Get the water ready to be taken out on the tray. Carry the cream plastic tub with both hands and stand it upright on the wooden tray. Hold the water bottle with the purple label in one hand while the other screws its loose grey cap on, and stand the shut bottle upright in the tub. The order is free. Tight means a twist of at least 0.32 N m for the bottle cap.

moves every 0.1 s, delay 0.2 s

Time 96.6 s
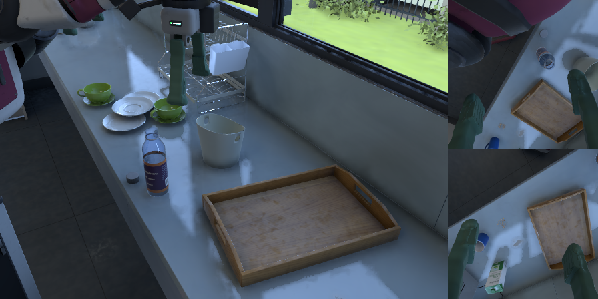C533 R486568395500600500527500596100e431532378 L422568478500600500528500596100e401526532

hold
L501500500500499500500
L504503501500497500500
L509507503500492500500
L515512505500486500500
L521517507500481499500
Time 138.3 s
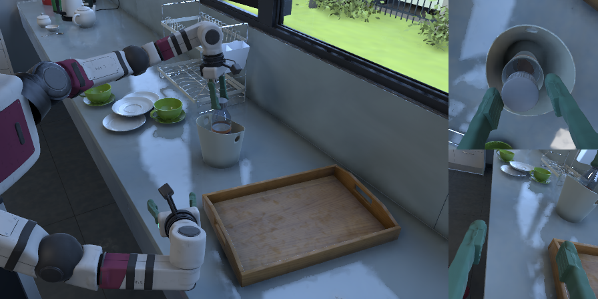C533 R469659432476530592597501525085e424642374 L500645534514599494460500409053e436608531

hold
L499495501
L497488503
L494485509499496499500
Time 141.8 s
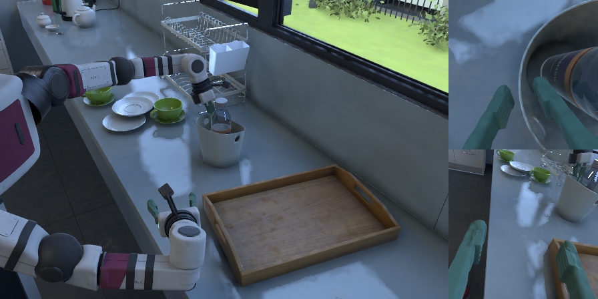C533 R469660432476530592597501525085e424642374 L496673553532595495527486405026e422618537

hold
hold
L499500500500500500474
hold
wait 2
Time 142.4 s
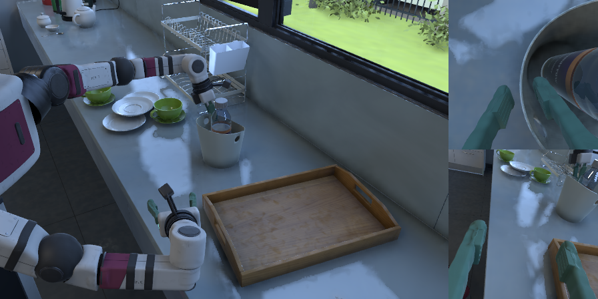C533 R469659432476530592597501525085e424642374 L496673553531595495527486405026e423619537

hold
hold
hold
hold
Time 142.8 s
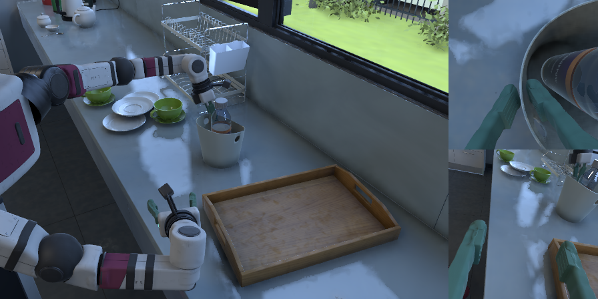C533 R469660432476530592597501525085e424642374 L496673553531595495527486405004e423619537

hold
hold
L499499498
R500500499500501500500 L496499494
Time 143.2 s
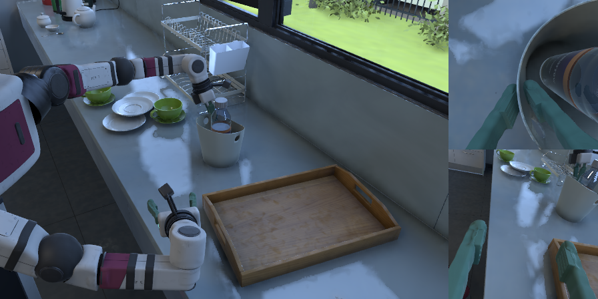C533 R469660432476530592597501525085e424642374 L496673553531595495526486405003e423619537

L493499488500501500500
R499501498501502500500 L488499481
R499501498 L484499476500502500500
R499500498501502500500 L481499471499503500500
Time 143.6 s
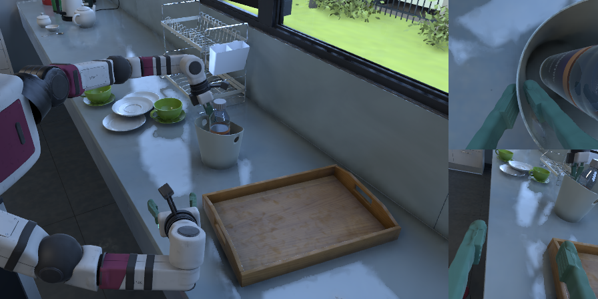C533 R469660432477530593597501524085e423643374 L494673548532595495526486404003e418617539

R499500498501502500500 L479499467499503501500
R499501497501502500500 L478499466499503501500
R499501497501502500500 L478499466499504501500
R499501498501502500500 L478498465499504501500
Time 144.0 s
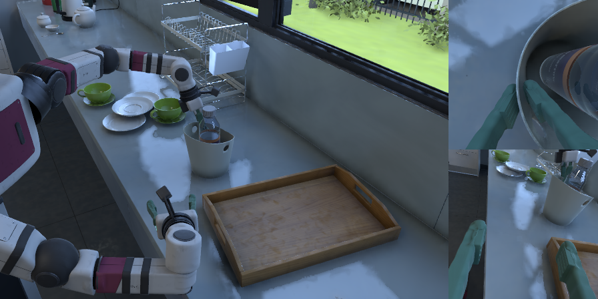C533 R469660431480528594598500521085e421646373 L485673535532595494523486404003e409609544

R500501498501502500500 L478498465500503501500
R500500498501502500500 L479499466500503501500
R499500497501502500500 L479499466499503501500
R498501498501502500500 L478498466499503501500
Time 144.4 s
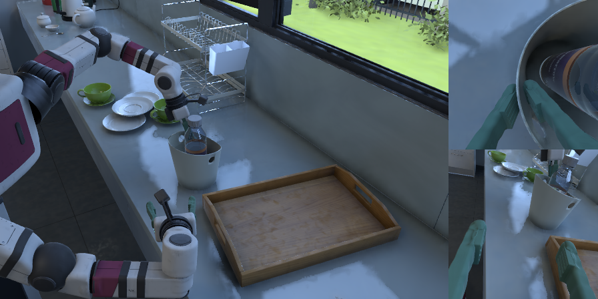C533 R469660431483527595598500518085e420648373 L475673520531595493519486403003e408596544

R499501498501502500500 L478499465499504501500
R499500498501502500500 L480499464499504501500
R499500497501502500500 L484499465500503501500
R498501498500502500500 L489499465500503501500
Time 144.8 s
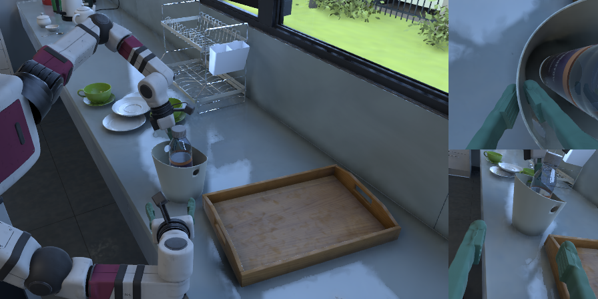C533 R469661430486526596599500515085e417650372 L466673505531595491514486402003e410589542

R498501498500502500500 L495499463499503500500
R499501498501502500500 L501500462499503500500
R500500497 L506500462500503500500
R500500498501501500500 L508499465500502500500
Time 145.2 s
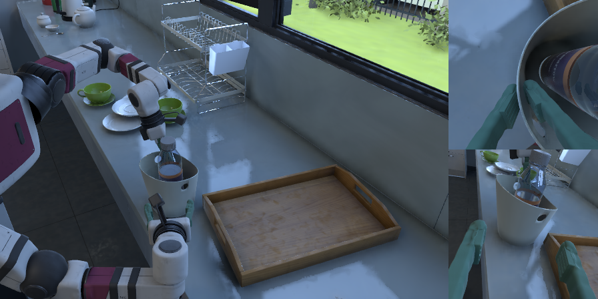C533 R468661429489525596599500512085e415652372 L462673489530595490510486402003e410615542

R499500498 L508499472499502500500
R499500499 L505500480
L503500487
hold
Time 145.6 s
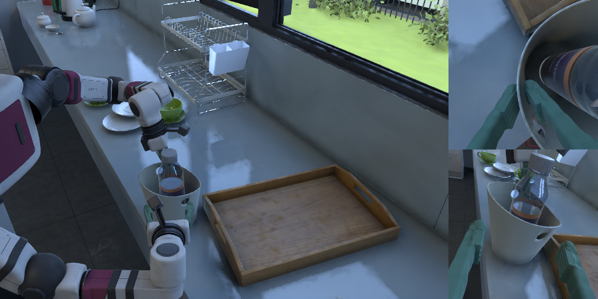C533 R468661428490524596599500511085e414653372 L466673477530595488508486401003e418636532

hold
L499500500500500500500
hold
R499501501500500500460 L500499499
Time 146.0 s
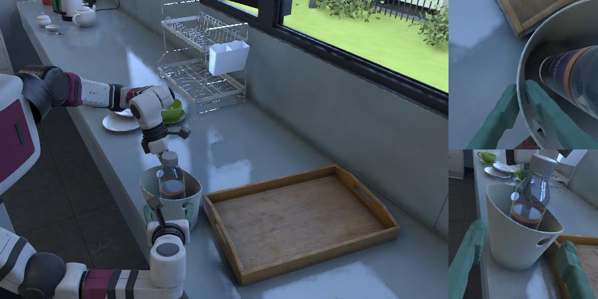C533 R468661428490524596599500511085e415653372 L466673475530595488508485401003e419638530

R498505503500500500460 L500499499
R498509506500500500460
R498512509
R497512510500500500460
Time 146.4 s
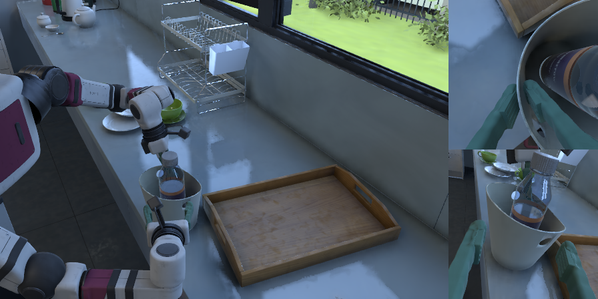C533 R468663429490524596599500511083e414653372 L466673475530595488508486401003e419638530

R497508509500500500460
R499505507500501500460
R499502506500501500465
R499500505
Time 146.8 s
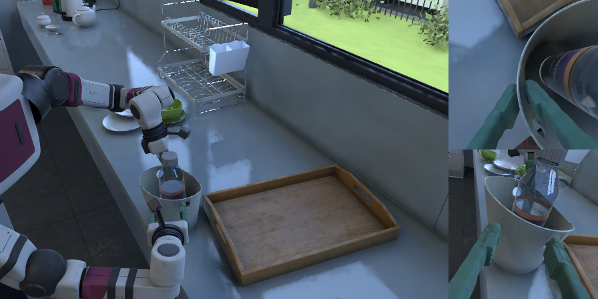C533 R467667434490524597599500510046e413654376 L466673475530595488508486401003e419638530

R500499505
R500500505
R499500505
R498500505
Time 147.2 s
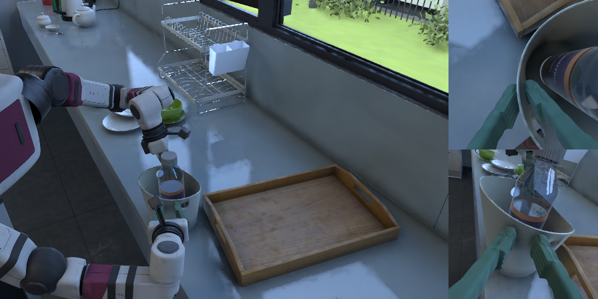C533 R467667436490524597600500510020e413654377 L466673476530595489507486401003e419638530

hold
hold
R498495503 L500493498
R498489503 L500487498
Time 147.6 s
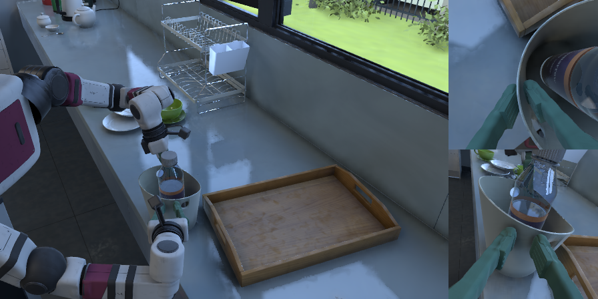C533 R467667436491524597600500509020e413654377 L466673476530595489507486401003e419638530

R498481503500499500500 L500480498
R498475503 L500475497
R499471503 L501471497
R500470503 L502469497499501500500
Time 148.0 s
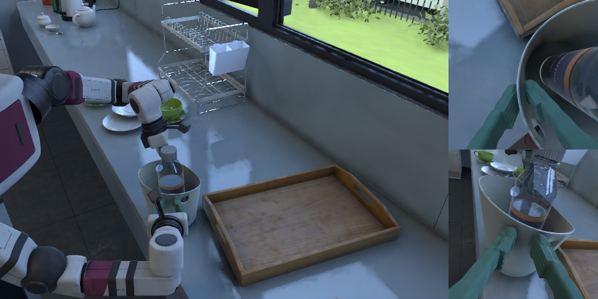C533 R467661436491525596600500509020e413654377 L466666476529595489508486401003e422632532

R503474502500501500500 L508473496499503500500
R508479501500503500500 L515479495499504499500
R513486499501506500500 L524486493499506499500
R518492498501508500500 L531492491499508499500
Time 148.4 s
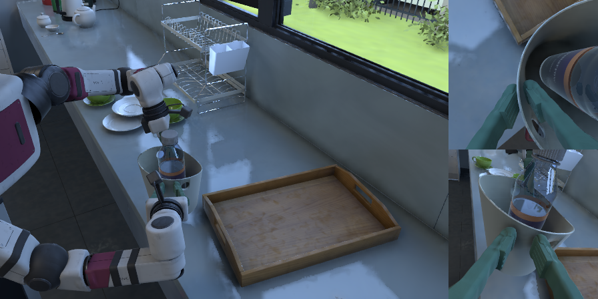C533 R468651436493525597600500507020e415652377 L468656476529595488505486401003e427625532

R521497497500509500500 L536496490499510499500
R522499497500509499500 L538498489499511499500
R522499498500510499500 L538498489499510499500
R523498498500510500500 L538497488499510499500
